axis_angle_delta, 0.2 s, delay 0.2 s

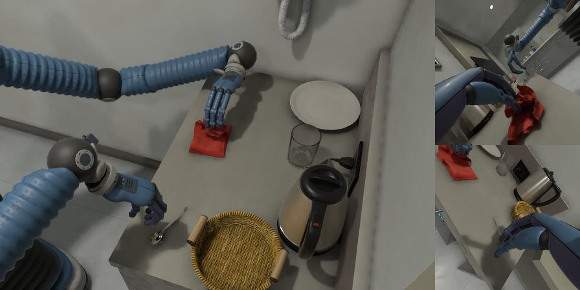R 639 231 832, -5 -3 -100, 87 48 -5, 20, tips 15 24 144, 23 59 142, 6 59 142, -11 60 137. L 642 572 809, 11 -70 -71, -11 70 -71, 20, tips 15 -24 144, 23 -59 142, 6 -59 142, -10 -58 137. Camera 1013 -76 1613, -31 56 -77, 88 48 -1

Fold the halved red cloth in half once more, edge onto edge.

right position: 0.0 0.0 0.0; gripper: 2.1; thumb: 0.0 0.0 0.0; index: 0.0 0.0 0.0; middle: 0.0 0.0 0.0; ring: 0.0 0.0 0.0
left position: -0.1 0.5 0.1; rotation: 0.99 0.13 0.00 1.9; gripper: 2.2; thumb: 0.0 0.1 0.0; index: 0.0 -0.1 0.0; middle: 0.0 -0.1 0.0; ring: -0.1 -0.3 0.1
